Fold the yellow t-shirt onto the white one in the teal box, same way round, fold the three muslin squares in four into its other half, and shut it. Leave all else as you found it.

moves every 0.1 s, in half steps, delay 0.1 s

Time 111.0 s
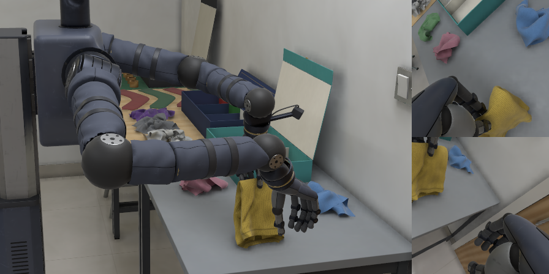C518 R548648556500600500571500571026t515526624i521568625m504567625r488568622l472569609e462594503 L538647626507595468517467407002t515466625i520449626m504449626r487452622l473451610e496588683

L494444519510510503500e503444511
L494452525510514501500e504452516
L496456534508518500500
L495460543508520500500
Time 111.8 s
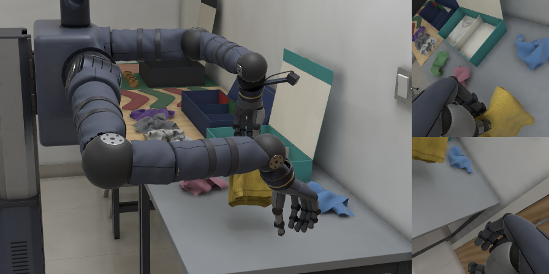C518 R548648557500600500571500571026t515526624i521568625m504567625r488568622l472569609e462594503 L536628642501598479494479402002t515465625i520448626m504449626r487452622l473451610e496572699

L496470570508522500500e482436559
L497474572508522500500e476432558
L496478574508522500500e473436555
L494482574508522500500e474460557
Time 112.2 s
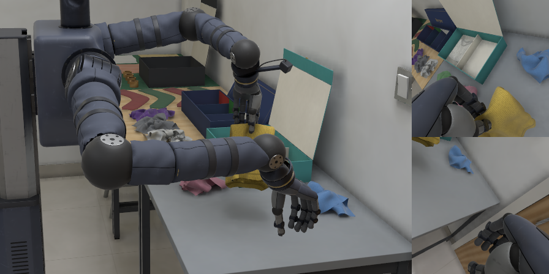C518 R548648556500600500571500571026t515526624i521568625m504567625r488568622l472569609e462594503 L535622657498599485477485404002t516465625i520448626m504449626r487452622l473451610e492558711

L496488570507522498500e476480558
L499492566507520498500e474486557
L499494566507518498500e472488556
L501494567505518497500e470492558
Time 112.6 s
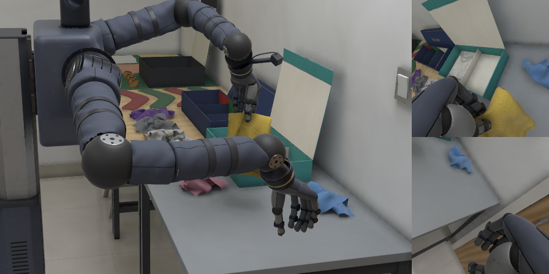C518 R548648557500600500571500571026t515526624i521568625m504567625r488568622l472569609e462594503 L534620672497600491462490408002t516465625i520448626m504449626r487453622l473451610e486554723

L501494567505518497500e467494559
L501496567505518497500e466496557
L501494567506518495500e462496557
L502496563503516497500e461496553
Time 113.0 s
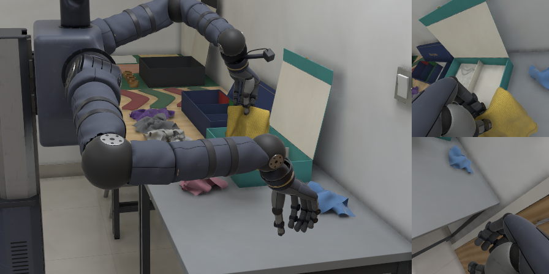C518 R548648557500600500571500571026t515526624i521568625m504567625r488568622l472569609e462594503 L534619687498600494450494414002t516465625i520448626m504449626r487453622l473451610e479553736

L500498540502510499500
L500500515
L500500500
hold
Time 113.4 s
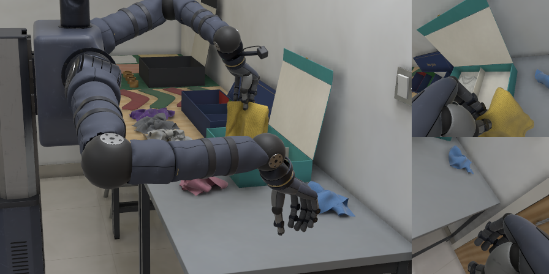C518 R548648557500600500571500571026t515526624i521568625m504567625r488568622l472569609e462594503 L534618694499600496445496417002t516465625i520448626m504449626r487453622l473451610e476553740

hold
hold
hold
L501498530501508498500
